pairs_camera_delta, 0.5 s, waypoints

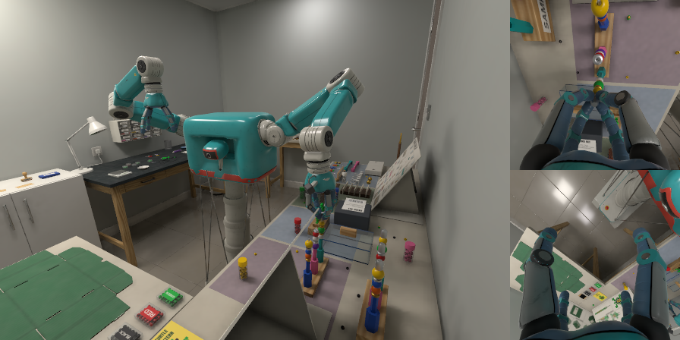R -360 -160 910, 5 95 30, 85 12 -52, 126, tips 0 -73 123, 72 0 123, 0 72 123, -72 0 123. L 191 125 679, 14 96 23, -96 19 -21, 8, tips 0 11 123, 10 0 123, 0 -11 123, -11 0 123. Base. Camera 496, -5 -95 -29

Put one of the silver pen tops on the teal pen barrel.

R: position x=+0 y=+0 z=+0 | L: position x=-1 y=+1 z=+1 grip=-8 thumb thumb_x=+0 thumb_y=-5 thumb_z=-3 index index_x=-8 index_y=+0 index_z=-4 middle middle_x=+0 middle_y=+7 middle_z=-4 ring ring_x=+7 ring_y=+0 ring_z=-4
